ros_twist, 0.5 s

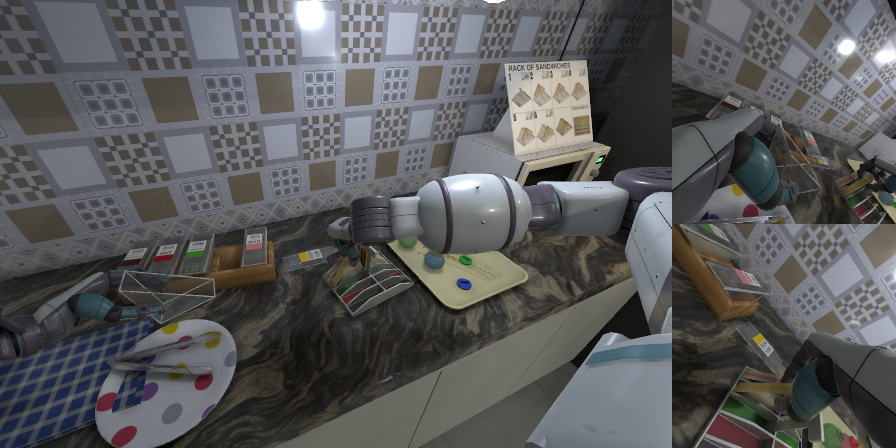R 614 -392 100, 6 -27 -96, 99 -8 8, 6, tips 22 41 152, 23 79 154, 9 56 79. L 694 46 153, -20 -88 -44, -98 22 2, 52, tips 22 -23 153, 30 -95 155, 6 -96 154. Base. Head -34 35. Camera 175 -50 596, 68 -46 -57, -56 -83 0

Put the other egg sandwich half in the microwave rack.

right_twist: {linear: {x: -0.001, y: -0.009, z: -0.010}, angular: {x: 0.16, y: -0.01, z: 0.00}}
right_gripper: {position: 0.000}
right_thumb: {thumb_x: 0.000, thumb_y: 0.000, thumb_z: 0.000}
right_index: {index_x: 0.000, index_y: 0.000, index_z: 0.000}
right_middle: {middle_x: 0.000, middle_y: 0.000, middle_z: 0.000}
left_twist: {linear: {x: 0.000, y: 0.000, z: 0.000}, angular: {x: 0.00, y: 0.00, z: 0.00}}
left_gripper: {position: 0.037}
left_thumb: {thumb_x: 0.000, thumb_y: 0.000, thumb_z: 0.000}
left_index: {index_x: 0.000, index_y: 0.000, index_z: 0.000}
left_middle: {middle_x: 0.000, middle_y: 0.000, middle_z: 0.000}
cmd_vel: {linear: {x: 0.000, y: 0.000}, angular: {z: 0.000}}
head: {pan: 0.00, tilt: 0.00}
